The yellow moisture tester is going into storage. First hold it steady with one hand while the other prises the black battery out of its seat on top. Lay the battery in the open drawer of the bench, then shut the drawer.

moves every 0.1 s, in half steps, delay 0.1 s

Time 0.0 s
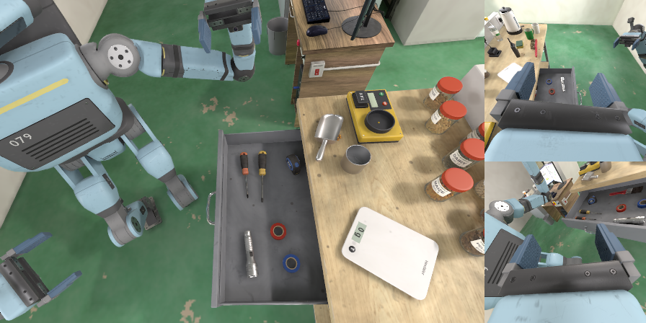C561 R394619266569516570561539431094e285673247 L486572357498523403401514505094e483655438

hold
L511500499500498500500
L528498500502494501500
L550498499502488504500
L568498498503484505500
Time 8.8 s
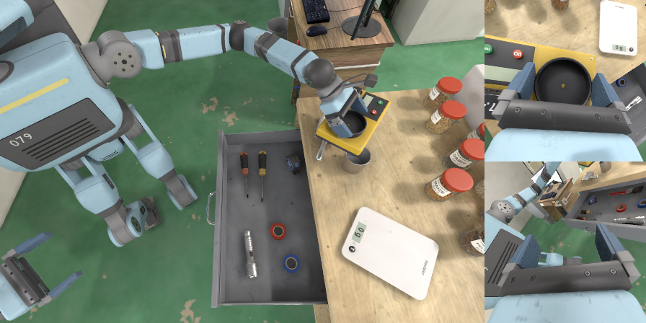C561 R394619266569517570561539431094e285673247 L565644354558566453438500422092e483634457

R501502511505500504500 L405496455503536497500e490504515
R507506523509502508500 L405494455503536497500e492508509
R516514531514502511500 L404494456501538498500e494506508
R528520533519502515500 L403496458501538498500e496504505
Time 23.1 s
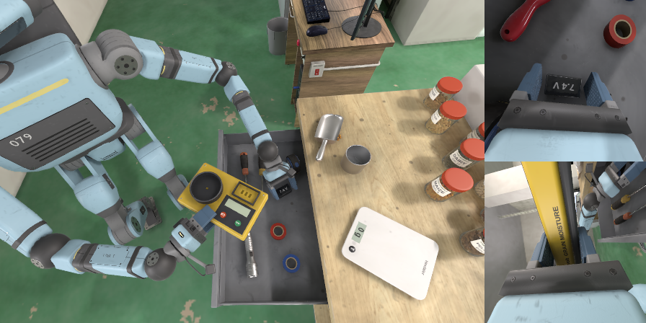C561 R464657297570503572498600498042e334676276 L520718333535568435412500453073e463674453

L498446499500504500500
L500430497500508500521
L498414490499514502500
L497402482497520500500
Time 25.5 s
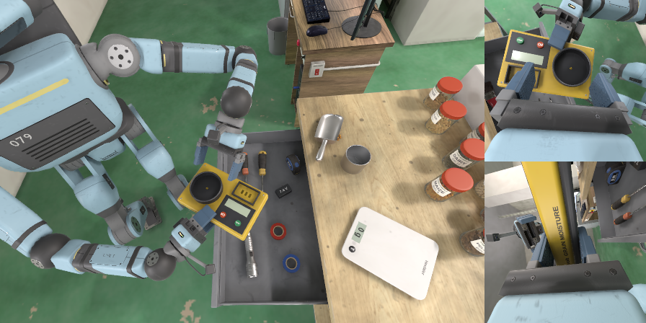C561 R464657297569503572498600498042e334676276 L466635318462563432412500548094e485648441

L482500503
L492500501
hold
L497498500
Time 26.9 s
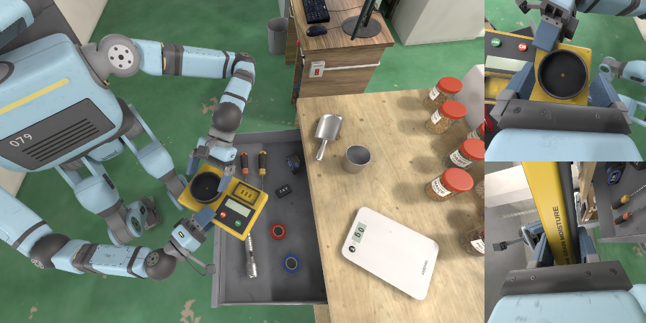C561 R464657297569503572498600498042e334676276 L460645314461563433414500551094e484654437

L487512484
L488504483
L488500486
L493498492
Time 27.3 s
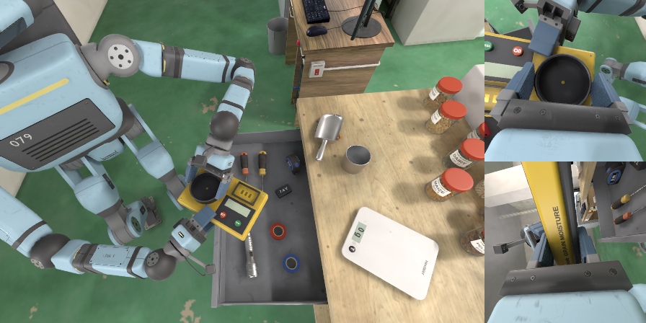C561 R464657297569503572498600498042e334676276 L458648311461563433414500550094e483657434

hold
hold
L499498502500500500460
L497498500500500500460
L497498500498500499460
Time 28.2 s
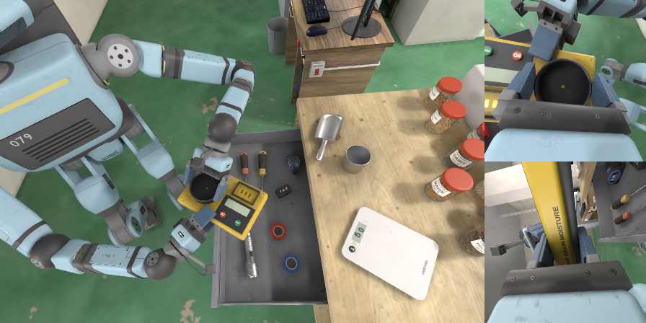C561 R464657297569503572499600498042e334676276 L457648310461563433414500550092e483657432

hold
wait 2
R499498502500500500500
hold
R499498502
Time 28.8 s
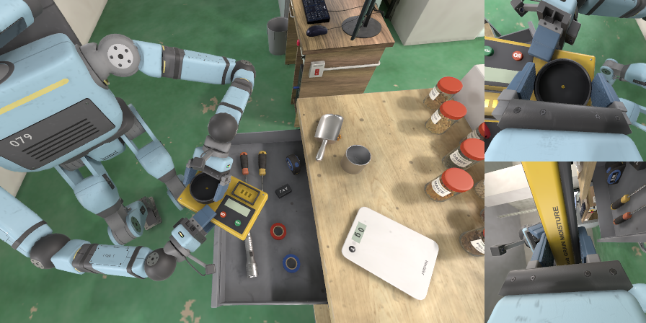C561 R464657297569503572498600497042e334676275 L457648310461563433413500550092e483658433

hold
hold
R499498502500500500500
hold
hold
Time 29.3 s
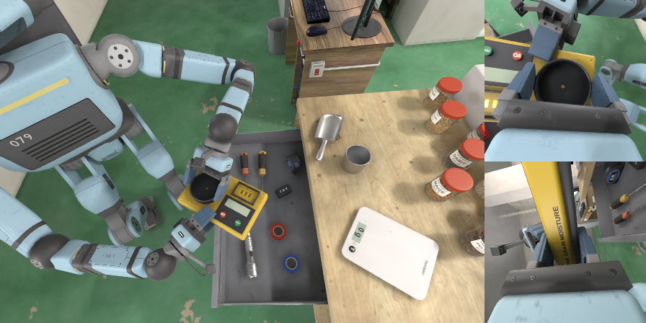C561 R464657297569504572498600497042e334676275 L457648310461563433413500550092e483658433

hold
R499498502500500500533
hold
hold
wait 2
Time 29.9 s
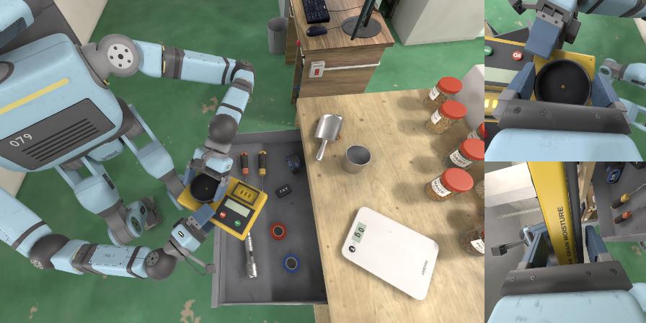C561 R464657297569503572498600497074e334676275 L457649310460563434413498550092e483658432

hold
R498500499
R490496490504500495500
R479492481 L502494501
R465494470503500497500 L513494506498496496500
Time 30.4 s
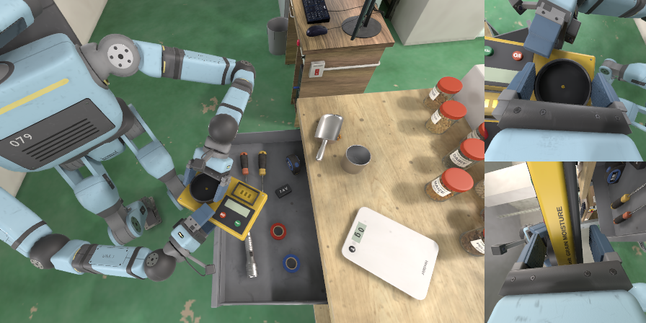C561 R463657296569502572499600499075e334677276 L457648310460563434414499550092e483658432

R452496461501500498519 L528492513498490496500
R437498457 L551490520500482497500
R423496456 L567490525500476497500
R413494458500500500500 L583490531498468496500
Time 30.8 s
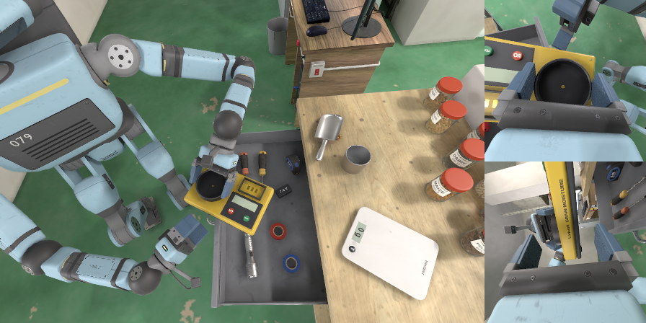C561 R453656288569500572500600500094e325680271 L463648312466564431410498543092e483655437

R408492465 L595490535498464496500
R406490470e418522480 L601488537500464497500
R405490475e419522483 L601488537501464496500e496452550
R402490475e416518484 L601490540501462496500e494452546
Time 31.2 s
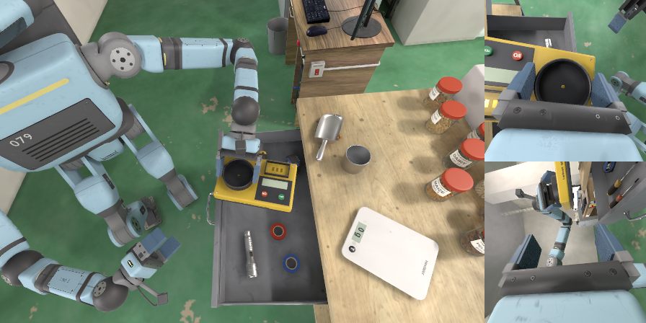C561 R433655280570500572500600499094e307684264 L484647319485564425402498518092e483645450

R402490475 L600486542500462497500e493454543
R405490478 L599484543501464496500
R409492479 L601486543501464496500
R421492480 L600488542501462496500
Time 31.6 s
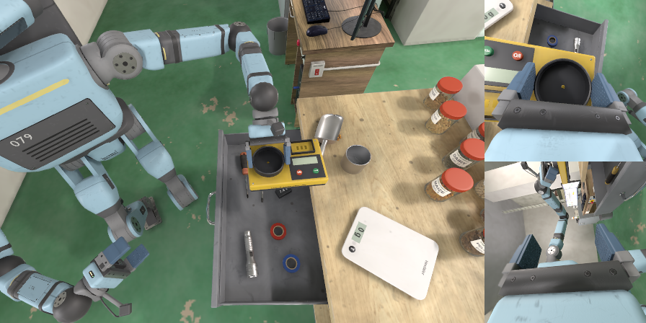C561 R412653274570500572500600499094e288687261 L506646328507565424401498489092e482635459

R434494486 L599490543501462496500
R452494490 L599488543501462496500
R467496494 L596488544501462496500
R481498495 L595490545503462497500
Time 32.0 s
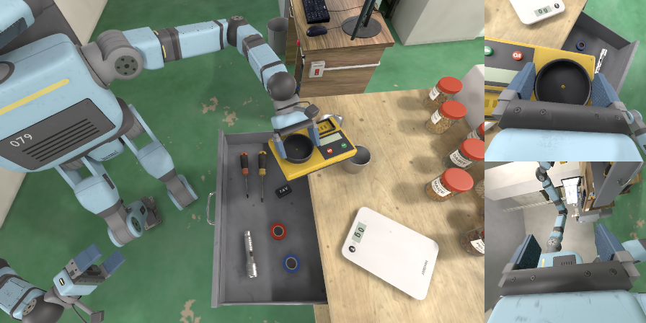C561 R398651271569500572500600500094e275688260 L528645337528565430408498461092e480633462

L593490547503462497500
L593488547503462497500
L592488548503462497500
L591488550503462497500
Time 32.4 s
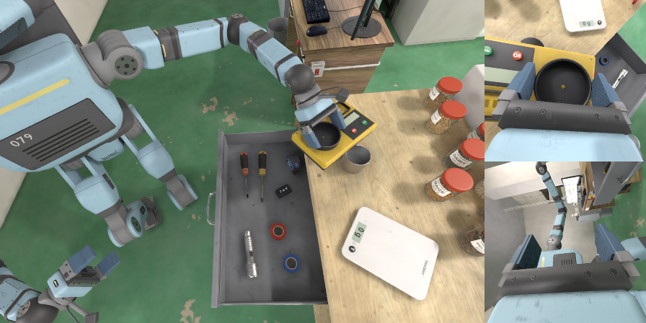C561 R396651270569500572500600500094e273688260 L550644347547566441423498436092e481631461

L588488550503462497500
L585488550503462497500
L584488552503462497500
L584490552503462497500
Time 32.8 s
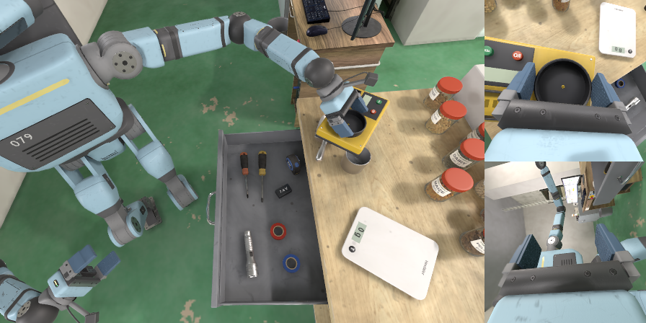C561 R396651270569500572500600500094e273688260 L570643358562566457445498417092e484629458

L581492552504462498500
L580498551504462498500
L578506550504462498500
L575524547503462500500
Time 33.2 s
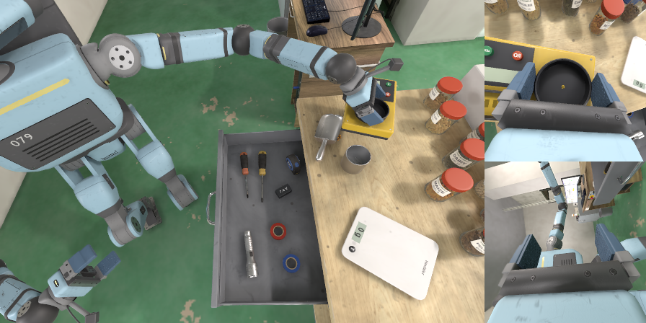C561 R396651270569500572500600500094e273688260 L589644369572566477471499404092e486635449

L567544544503464500500
L546562529504474498500
L522570515504484498500
L503560505503492500500
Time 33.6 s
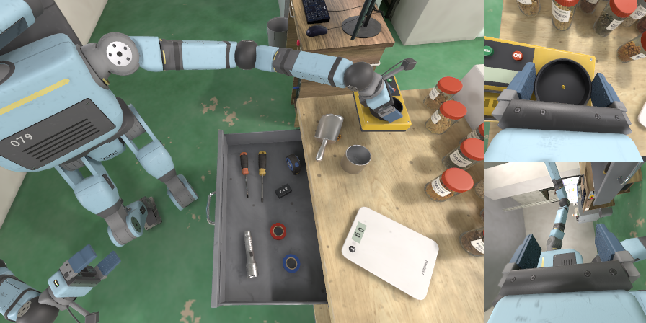C561 R396651270569500572500600500094e273688260 L604654378576565495495499400092e489642438

L497544503504496501500
L497528503
L497522500
L496516499
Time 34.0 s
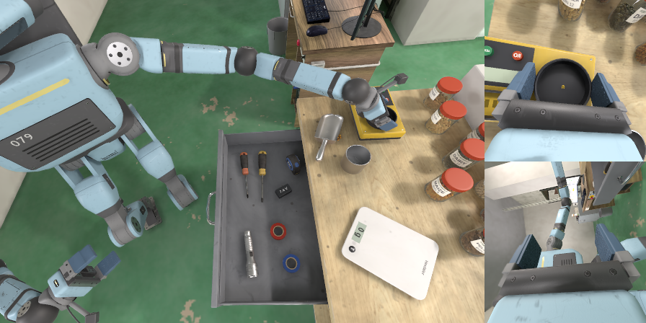C561 R396651270569500572500600500094e273688260 L606667379575566498500498400092e488646436

L494510501
L496502502
L497502500503500500510
hold
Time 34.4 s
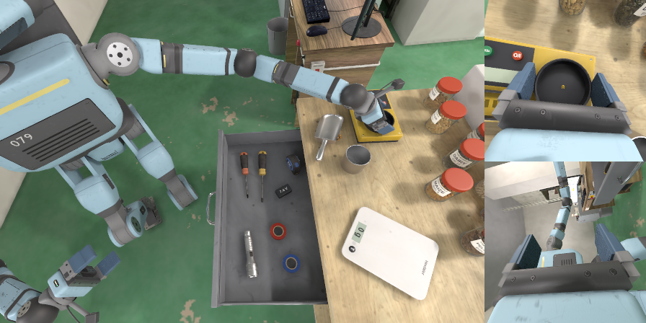C561 R396651270569500572500600500094e273688260 L605671379576565499500500400092e487647435

hold
hold
hold
hold
hold
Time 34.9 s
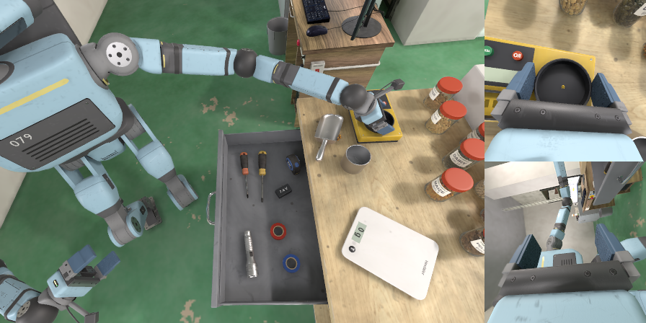C561 R395651270569500572500600500094e273688260 L605671379576565500500500400094e487647435

hold
hold
hold
L501502498
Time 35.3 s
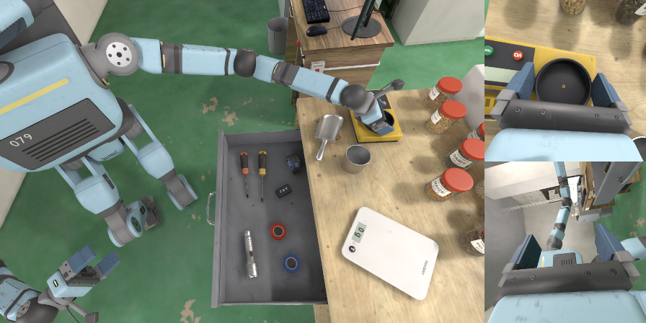C561 R395651270569500572500600500094e273688260 L605671379576565500500500400094e487647435

hold
L501502498
hold
R500500500 L500500500
hold
L497494500
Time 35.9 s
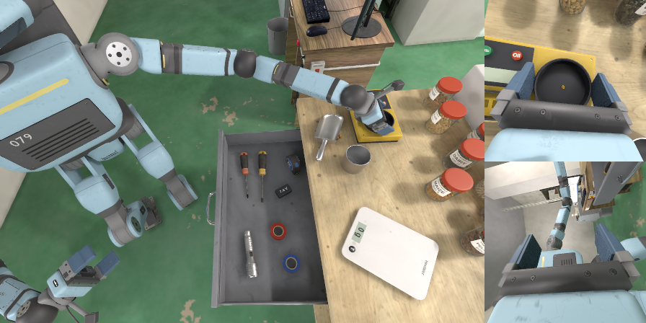C561 R395651270569500572500600500094e273688260 L605671379576565500500500400094e487648435

L492480501
R500500500 L480466497
L463456491e496488527
L444458481499500502460e492490535
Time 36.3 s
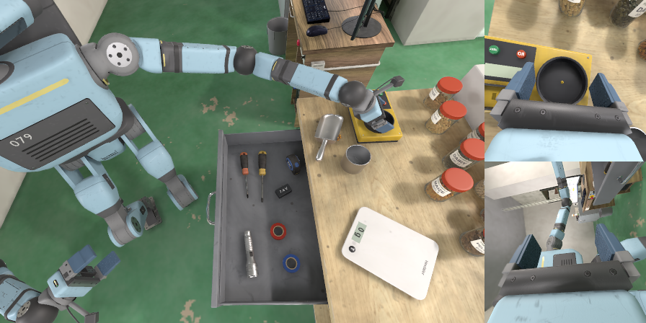C561 R396651270569500572500600500094e273688260 L602666379576565500500500400094e487646437

L424470470499502504460e491486539
L413486458501502506460e489494532
L412502447500502503460
L412516440500504503460
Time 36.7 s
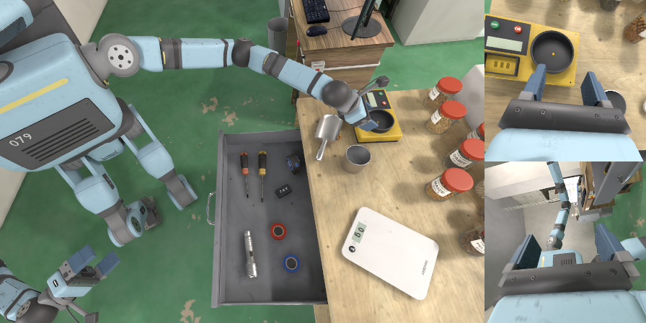C561 R395651270569500572500600500094e273687260 L585660371574567499499500400051e485644445

L415524437501504506460
L415528437501502506478
L416528438499502504500
L416526438499502504500
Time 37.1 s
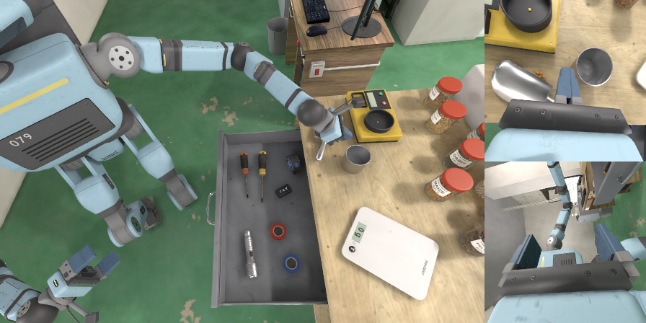C561 R396651270569500572500600500094e273688260 L566665357572569498497500400000e484648445

L414526441502502504500
L411526444502502504500
L409526450499504504500
L407524456499504504500e494520485
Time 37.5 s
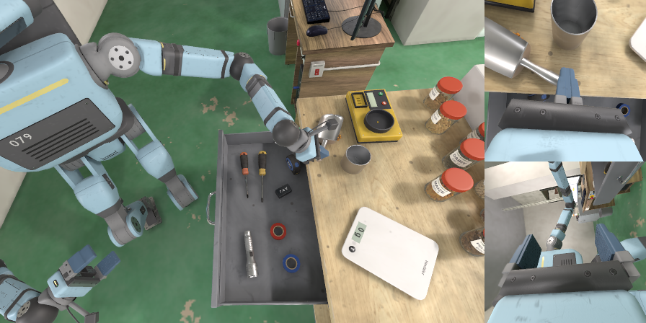C561 R396651270569500572500600500094e273688260 L547671344570571497495501400000e482655440

L405522459501502506500e501506486
L402520462e506498487
L401522467500502503500e507496485
L401522469501504506500e510492485
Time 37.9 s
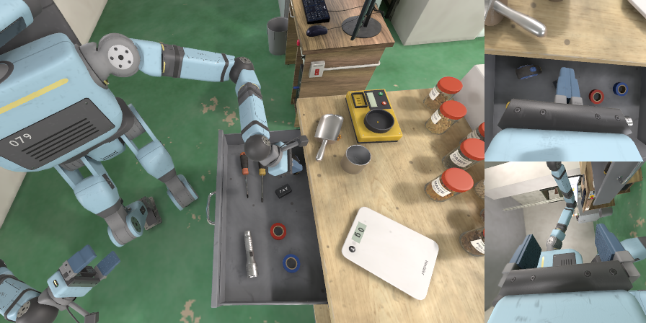C561 R395651270569500572500600500094e273687260 L525676336569573496493500400000e482657437

L402522472e511492480
L399520475499502504500e513486474
L396520476501502506500e517482470
L398518480501504506500e516482464
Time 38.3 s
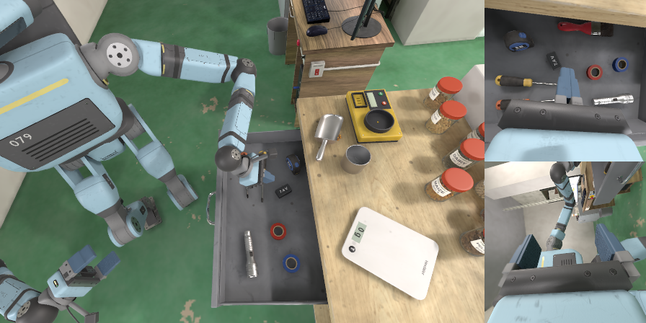C561 R396651270569500572500600500094e273688260 L502680330566575494491500400000e485655432

L397518481e515484458
L396520483501502506500e514486450
L396518483501502506500e514488442
L397518484501502506500e511490435
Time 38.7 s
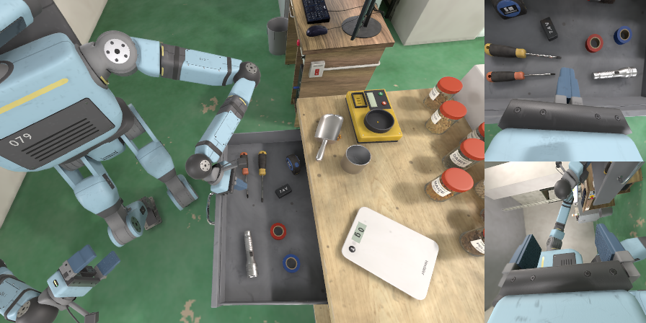C561 R395651270569500572500600500094e273687260 L479684326564577493489500401000e488652423

L397522484e508494427
L399526483500502503500e504494418
L401534482500504500500e499494412
L410546484e494496408
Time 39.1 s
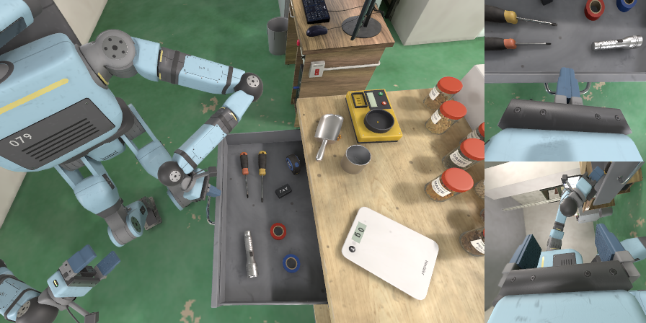C561 R396651270569500572500600500094e273687260 L456690322562578492487500401000e490650407

L423560487499502494500e490496410
L441568491499502492500e486494415
L464568494499500492500e487492430
L484560497499500492500e490490448
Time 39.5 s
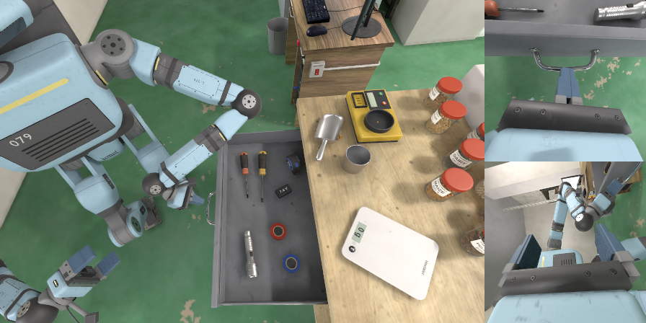C561 R395651270569500572500600500094e273687260 L441703320566574491486500401000e488649387

L496546499498500493500e493488461
L500528500498500496500e497488475
Le500492490
hold
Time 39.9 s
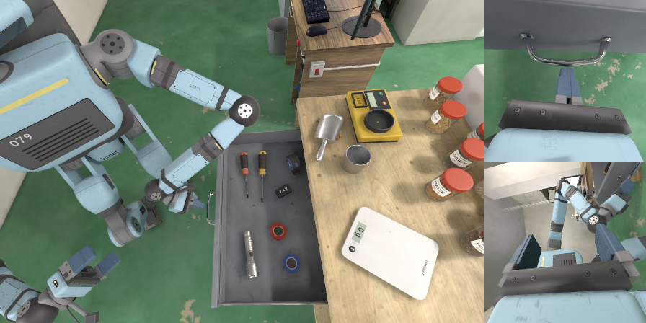C561 R395651270569500572500600500094e273688260 L440712319570571490486500401000e486647378

L500500500
hold
L506500499e503490497
L518500499e508472493
L534500499501500498500e513456493
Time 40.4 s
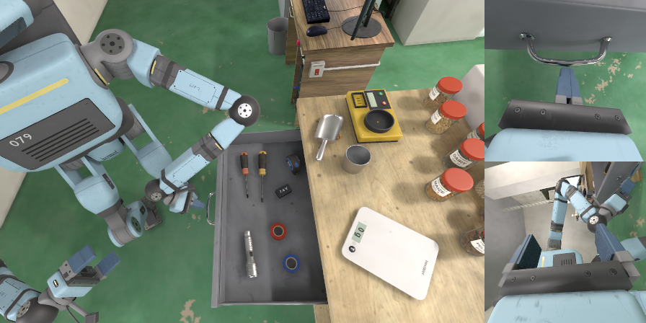C561 R395651270569500572500600500094e273688260 L440712319570571490486500401000e486646377

L550500499501498496500e517448498
L570500500499494494500e519454515
L588500502499492494500e521466538
L598500502501492493500e521472545
